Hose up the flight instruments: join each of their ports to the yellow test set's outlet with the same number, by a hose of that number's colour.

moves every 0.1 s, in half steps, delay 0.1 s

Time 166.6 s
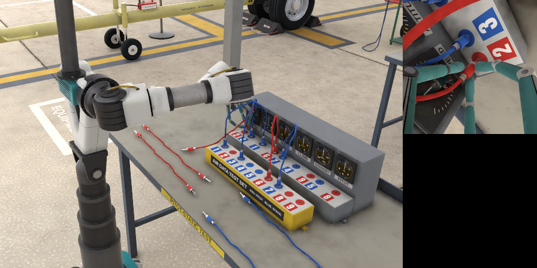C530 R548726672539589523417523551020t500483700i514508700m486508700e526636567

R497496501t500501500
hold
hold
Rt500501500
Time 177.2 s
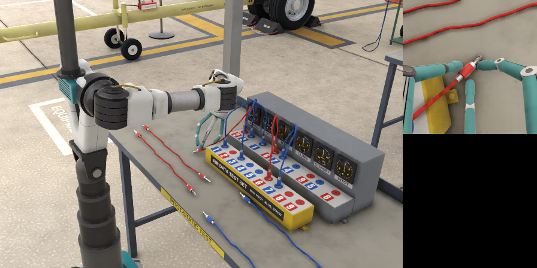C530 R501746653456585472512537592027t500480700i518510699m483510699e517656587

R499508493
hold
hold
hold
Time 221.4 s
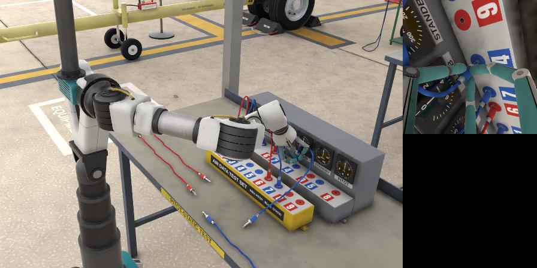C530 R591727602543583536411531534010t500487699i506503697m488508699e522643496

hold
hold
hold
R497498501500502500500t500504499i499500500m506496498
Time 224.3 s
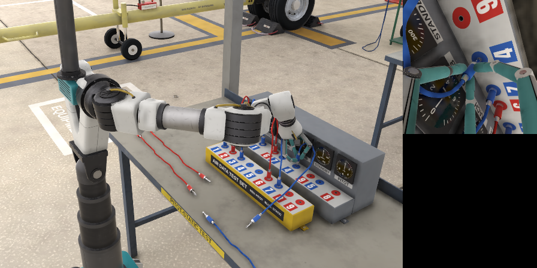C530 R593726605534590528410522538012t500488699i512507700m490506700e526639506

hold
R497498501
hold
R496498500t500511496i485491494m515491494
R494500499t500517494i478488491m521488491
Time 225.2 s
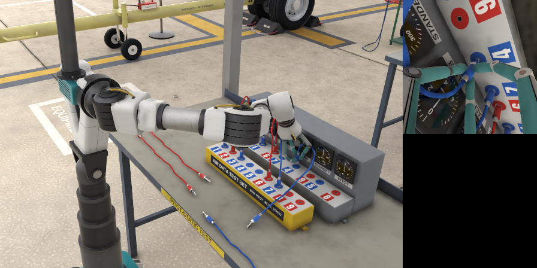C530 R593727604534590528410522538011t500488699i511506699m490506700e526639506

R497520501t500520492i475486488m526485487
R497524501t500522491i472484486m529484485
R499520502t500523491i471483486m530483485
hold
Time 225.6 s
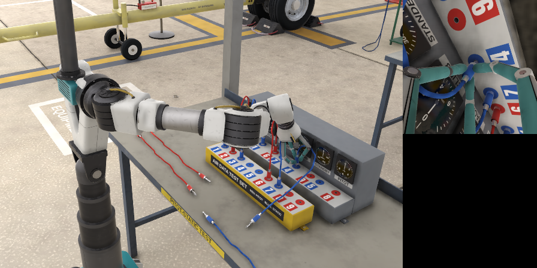C530 R593729604534590528410522538011t500488698i510506699m490506699e526640506

hold
R499518502t500525490i469482484m532482483
R499526502t500526489i467481483m534481482
R499534502t500527489
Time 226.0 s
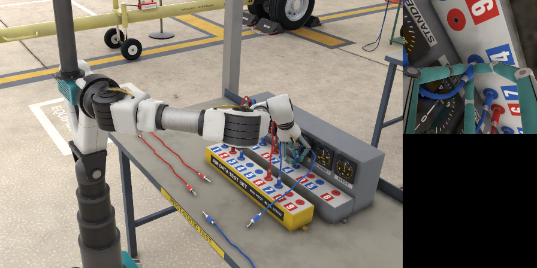C530 R592729604534590528410522538010t500488698i510506698m490505699e526640506

R501544503m535481481
R500550504
R502554505
R502538505
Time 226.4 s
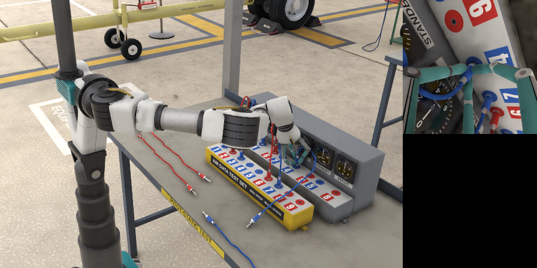C530 R592732604534590528410522538010t500488698i508506697m488504699e526642507

R502530505
R502516505
R500504504
R500500504
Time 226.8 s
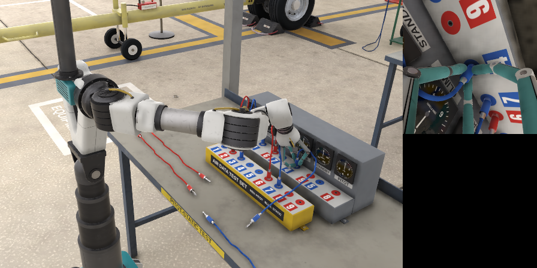C530 R592733604534590528410523538010t500488698i508506696m488503699e526642507

hold
hold
hold
R496498503t500524491i472482487m532484484
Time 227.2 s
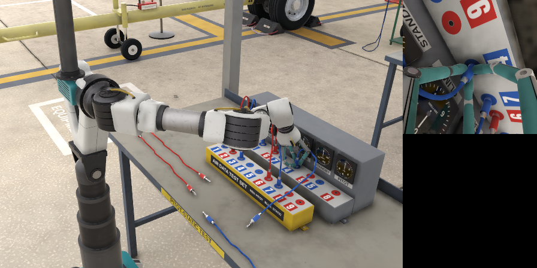C530 R592733604533590527410522538010t500489698i508506697m488504699e526642507

R496494500t500511496i486491495m518492492
R490482493503498499500t500497500i503500501m501502499
R482472482504496497500t500492501i509504502m495506500e489490468
R470464461504494497500t500492501i510505502m495506500e477486442
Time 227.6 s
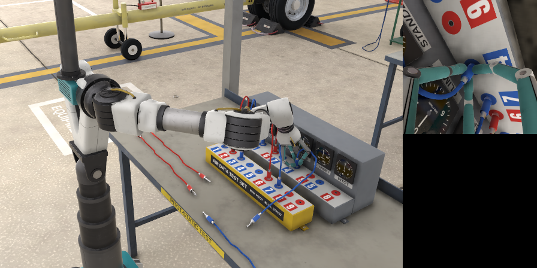C530 R592732604533590527410522538012t500487699i509506698m487505700e526642506

R458464437502494496500t500493501i508504501m494505500
R455464415502494496500i502501500m498502500
R456456400502494496500t500501500m500499500
R461438389t500502500m501499500
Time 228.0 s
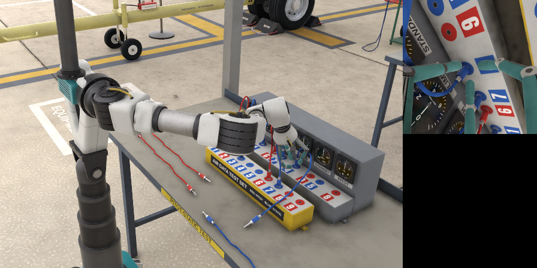C530 R587727596534589530409523535030t500478700i518510699m482511700e521640495

R466420385501496498500
R469412382
R467414381498496504500
R455440384484498519500
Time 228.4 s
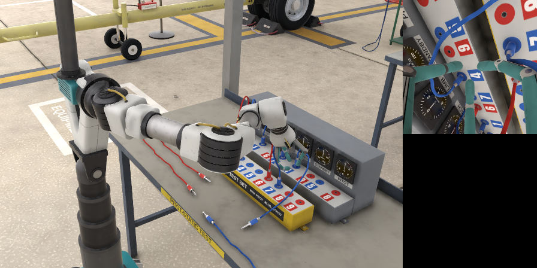C530 R582716577535588532409524534027t500480700i516510699m483510700e509640476

R442476396469498536500
R434524421451500554500
R430560443439500564500
R426582456434500570500
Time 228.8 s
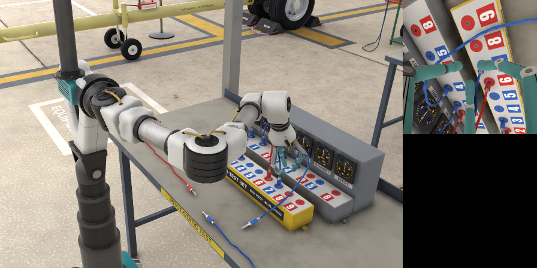C530 R572711558521596520406514530027t500480700i517510699m483510700e503640470

R425590463432502569500
R429588467437502565500
R436576471444502555500e569494621
R456550480462500537500e547494586
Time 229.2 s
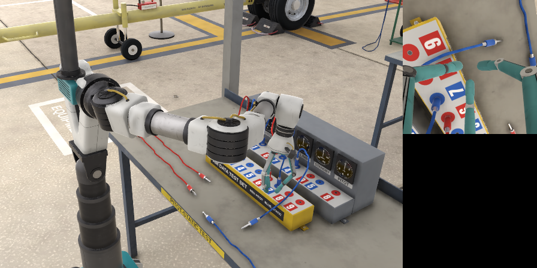C530 R558725549482597484406487531027t500480700i517510699m483510700e517638487

hold
hold
R495500497
hold
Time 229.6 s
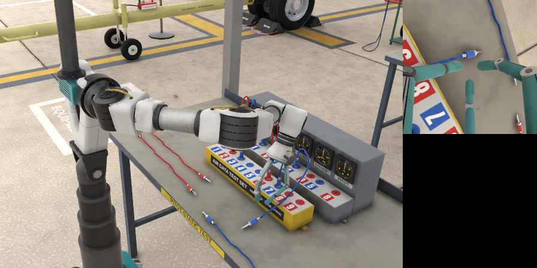C530 R552731545466589469409477534027t500480700i517510699m483510700e522637498

hold
hold
R489510486500520500500
R480526468500540500500
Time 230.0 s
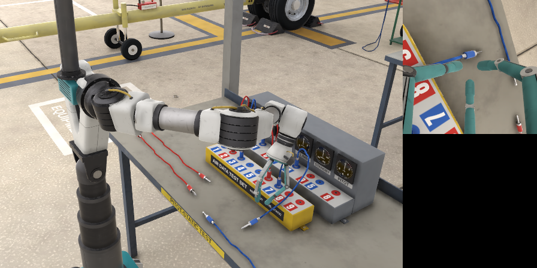C530 R552731545466589469409477534027t500480700i517510699m483510700e523637498

R471546450500560500500
R469558445499566502500
R476560459499552502500
R486558479499532502500e493514488
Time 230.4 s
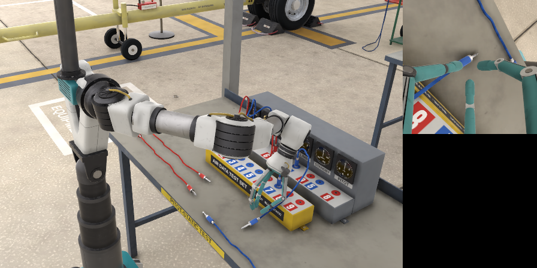C530 R548738540459589479421477557027t500480700i517510699m483510700e519640491

R496548496
R499540502
R499524502
hold
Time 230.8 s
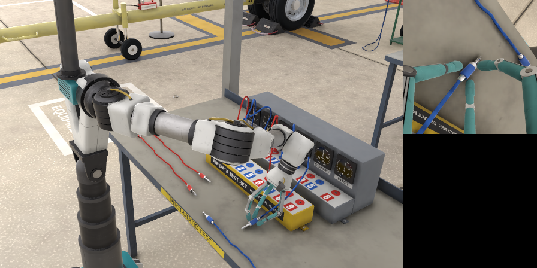C530 R546747537455588485430477568027t500480700i517510699m483510700e519642490

hold
R497498501
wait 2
Rt500506500i496498500m504497500
hold
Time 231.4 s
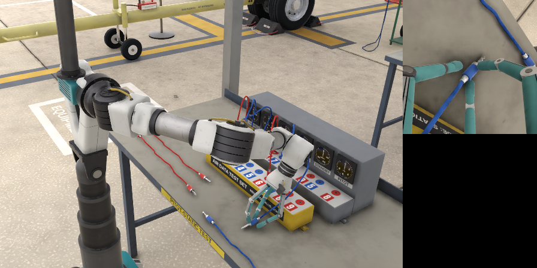C530 R547749537456588485430477568027t500480700i517510699m483510700e519643491

Rt500506500i496498500m504497500
Rt500506500i501500500m505498500
Rt500506500m505498500
Rt500502499i498498499m502499499
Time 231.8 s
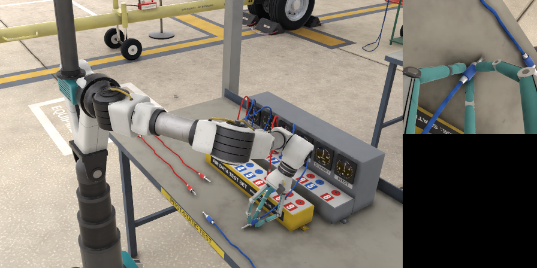C530 R547749537456588485430477568017t500487700i514509700m487507700e519643491

Rt500504498i489494497m506495497
Rt500506497i487493496m508493496
Ri489495497
Rt500505498i492496497m507496497
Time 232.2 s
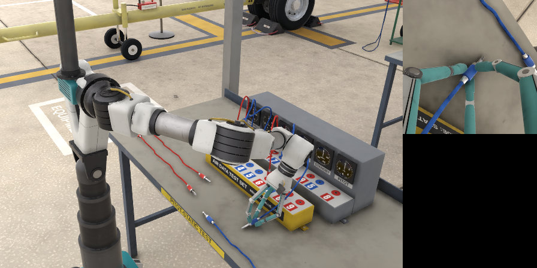C530 R547749537456588485430477568015t500489700i514508699m488507699e519643491

hold
hold
R497466501t500509497i488493496m512494495
R497434505503496499500i487492496m514493495
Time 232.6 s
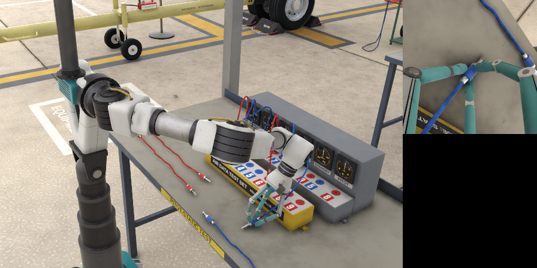C530 R547749537456588485430477568014t500489699i513508699m488507699e519643491

R494404530508486502500t500509497
R487396558515472505500t500510497
R482408598521458508500t500510496i488494495m513492494e523472543
R479426628527446509500i487494495m514491494e533472568
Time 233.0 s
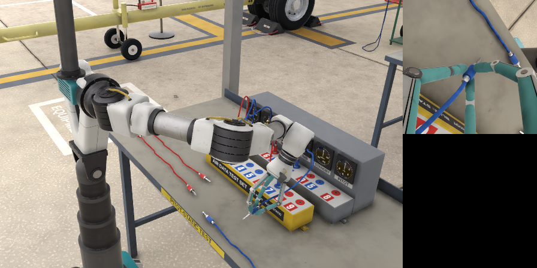C530 R546736541456589485426474562012t500489699i512507699m489507699e518640489

R475440644532438507500t500510496i487493495e535476578
R472446647538436501500t500511496i486492494m515491494e524480563
R468450636550442480500t500513496i484491494m517490493e501484507
R468452623562452455500t500514495i483491493m518489492
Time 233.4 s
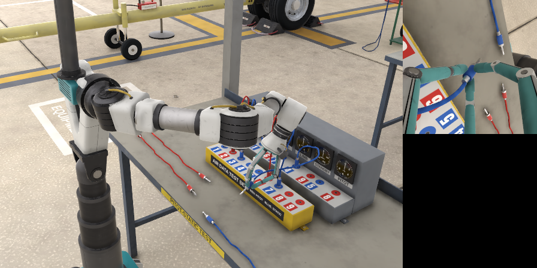C530 R543726563458589486412463530012t500490699i511507699m489507699e523635500

R470456606572466435500
R475462595575478426500i483489493
R491472594573490425500
R506484597569498429500
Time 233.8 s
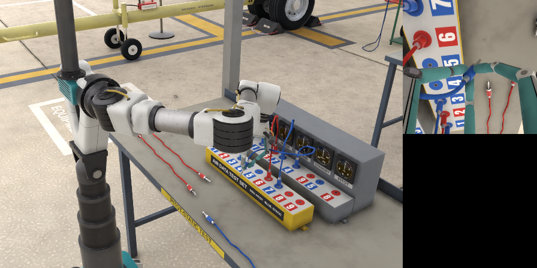C530 R542720584488598513401488498011t500490699i511507699m489506699e518636489

R514502594553502446500
R517518582537502467500
R514522558520502483500
hold
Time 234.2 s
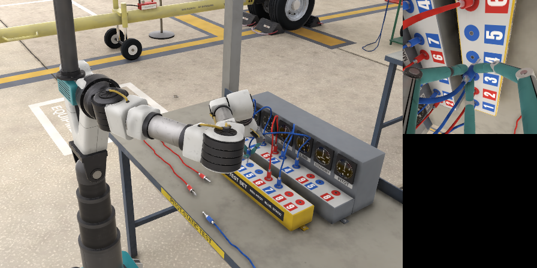C530 R546719601520588543403522499011t500490699i511507699m489506699e513642481

hold
R497500501
hold
hold
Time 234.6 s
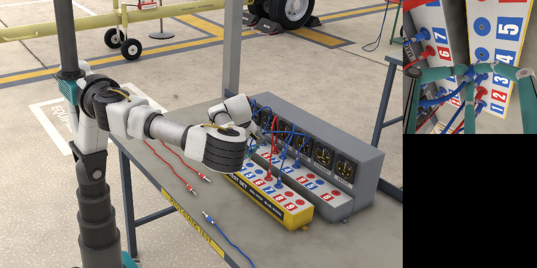C530 R547721604523586546403526501011t500490699i511507699m489506699e514643482

hold
R502508505489500504500e515486523
R506518510479500505500
R508516511479498505500
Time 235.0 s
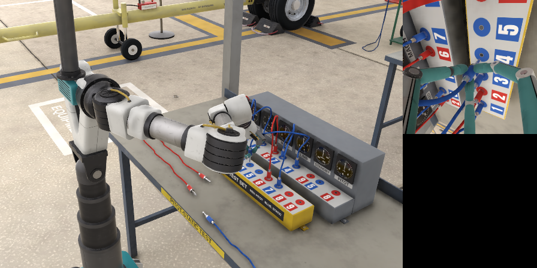C530 R548721604522586545403525500011t500490699i511507699m489506699e514643483

R504510506
R497500501495500502500
hold
R497498501
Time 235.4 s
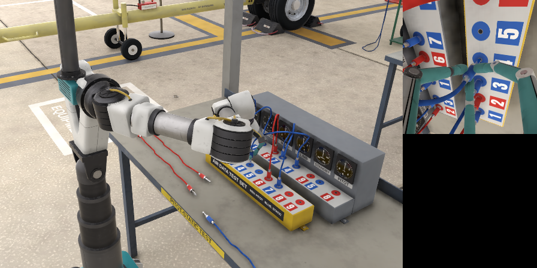C530 R549724605520590538403522498011t500490699i511507699m489506699e518641489

hold
R496500503
R495504506
R496508509
